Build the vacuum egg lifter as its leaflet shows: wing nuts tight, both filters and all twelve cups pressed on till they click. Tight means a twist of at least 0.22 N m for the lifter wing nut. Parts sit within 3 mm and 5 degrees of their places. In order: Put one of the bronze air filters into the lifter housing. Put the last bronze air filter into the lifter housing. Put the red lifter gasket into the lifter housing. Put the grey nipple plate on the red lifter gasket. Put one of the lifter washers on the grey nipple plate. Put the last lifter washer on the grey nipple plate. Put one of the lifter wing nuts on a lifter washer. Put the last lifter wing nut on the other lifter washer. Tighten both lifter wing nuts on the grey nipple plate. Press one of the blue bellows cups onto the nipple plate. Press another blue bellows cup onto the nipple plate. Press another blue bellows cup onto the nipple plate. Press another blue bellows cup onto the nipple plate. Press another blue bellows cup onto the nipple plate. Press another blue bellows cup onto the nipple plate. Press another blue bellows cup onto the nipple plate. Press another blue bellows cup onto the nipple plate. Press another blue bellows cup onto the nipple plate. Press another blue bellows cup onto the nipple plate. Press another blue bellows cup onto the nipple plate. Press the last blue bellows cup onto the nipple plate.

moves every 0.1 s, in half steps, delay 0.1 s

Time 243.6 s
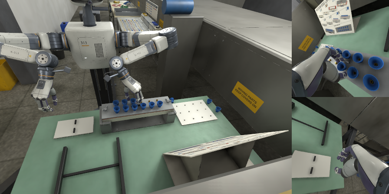C540 R391629378501600501485501401026t515527625i524567625m506568625r490540566l479539560e313566412 L489635401500600500410500544040t515480624i525426625m507424626r490459559l478459554e535565453

L500494500t500502500i497494499m500499500r500500503l500500503
L500480500i499500500m500498500r500500502l500500502e499484506
L504458501i501503500r500500502e504476516
L513434503e509466529
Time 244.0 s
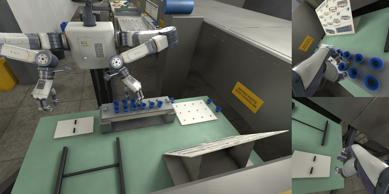C540 R391629378501600501485501401026t515527625i524567625m506568625r490540566l479539560e313566412 L489633401500600500410500544044t515482624i523421625m506424626r490460564l478460558e535564453

L535424510r500500501l501500501
L566436519r500500501
L595464527
L610490531l500501501
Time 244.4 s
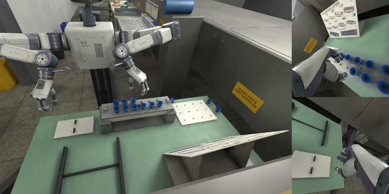C540 R391629378501600501485501401026t515527625i524567625m506568625r490540566l479539560e313566412 L498620404500600500410500544043t515482624i524424625m506424625r490460566l479460559e540559462

L613508533e557534604
L611514533e546538600
L610512531e540544601
L611512533e534550601
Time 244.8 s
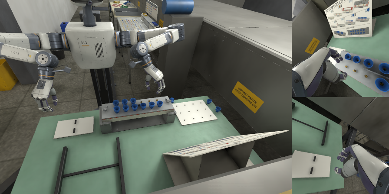C540 R391629378501600501485501401026t515527625i524567625m506568625r490540566l479539560e313566412 L520621410500600501410499544043t515482624i524424625m506424625r490460566l478461560e551565482

L611514533e525550597
L613514533e518548592
L612514531
L610512531
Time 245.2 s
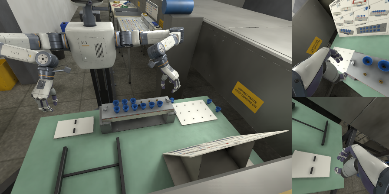C540 R391629378501600501485501401026t515527625i524567625m506568625r490540566l479539560e313567412 L543623417500600501410499544043t515482624i524424625m506424625r490460566l478461560e556575501

L611514533
L611514533
L610514531
L612512531
